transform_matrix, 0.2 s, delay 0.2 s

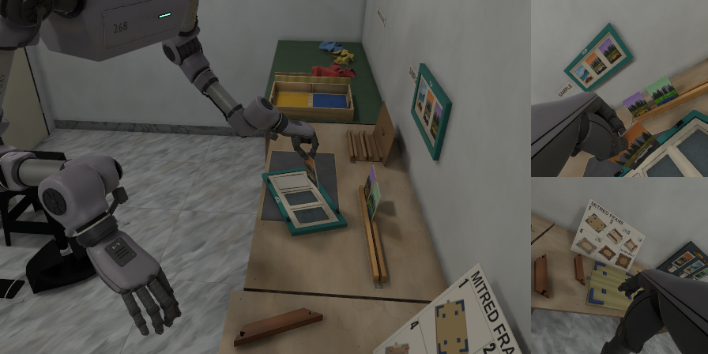R 311 -308 272, 0 0 -100, 100 0 0, 96, tips 15 -12 123, 26 105 124, 5 106 125, -16 106 122, -40 102 103. L 241 468 166, 19 20 -96, -72 -64 -27, 0, tips 15 -39 124, 21 -54 125, 5 -52 125, -12 -43 56, -28 -40 51. Base. Camera 758 -657 849, -44 73 -53, 86 52 0
right matrix: -0.001 1.000 0.000 0.311 1.000 0.001 0.001 -0.308 0.001 0.000 -1.000 0.272; gripper: 0.096; thumb: 0.015 -0.012 0.123; index: 0.026 0.105 0.124; middle: 0.005 0.106 0.125; ring: -0.016 0.106 0.122; little: -0.040 0.102 0.103
left matrix: 0.673 -0.715 0.189 0.241 -0.739 -0.643 0.201 0.468 -0.022 -0.275 -0.961 0.166; gripper: 0.000; thumb: 0.015 -0.039 0.124; index: 0.021 -0.054 0.125; middle: 0.005 -0.052 0.125; ring: -0.012 -0.043 0.056; little: -0.028 -0.040 0.051
base: 0.000 0.000 0.000

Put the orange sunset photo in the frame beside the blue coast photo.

right matrix: -0.001 1.000 0.000 0.311 1.000 0.001 0.001 -0.309 0.001 0.000 -1.000 0.272
left matrix: 0.673 -0.715 0.190 0.241 -0.739 -0.643 0.200 0.466 -0.021 -0.275 -0.961 0.141; thumb: 0.016 -0.053 0.119; index: 0.021 -0.048 0.122; middle: 0.005 -0.043 0.120; little: -0.027 -0.040 0.051
